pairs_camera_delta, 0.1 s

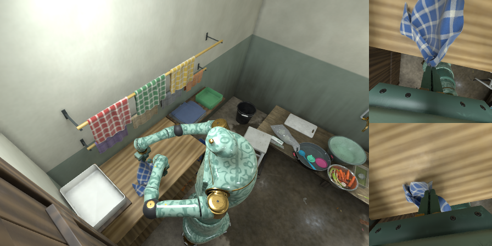R -294 267 1423, -6 64 77, 66 -55 51, 2. L -158 358 1331, -7 61 79, 66 -56 50, 2. Base. Camera 2275, 4 -65 -76

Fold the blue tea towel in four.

R: position x=-2 y=-27 z=-26 rotation rx=+0.3 ry=-0.3 rz=+0.1 grip=-2 | L: position x=+6 y=-14 z=-16 rotation rx=-0.4 ry=-0.3 rz=+0.2 grip=-1 | base forward=+0 left=+0 turn_left=+0.0
